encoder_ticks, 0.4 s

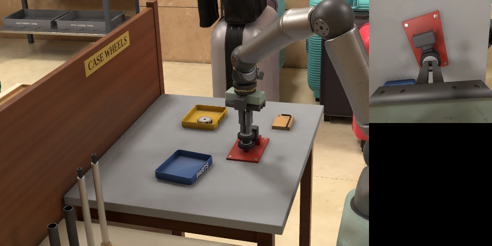R joints -19 19 -47 112 16 56 -116, 450 -158 86, 0 0 -100, -98 18 0, 8. Torso joints 379. Base. Camera 29 1478 885, 32 -85 -42, -94 -33 -6
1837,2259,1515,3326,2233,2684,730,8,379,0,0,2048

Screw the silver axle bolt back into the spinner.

1742,2302,1385,3329,2306,2700,1219,0,379,0,0,2048
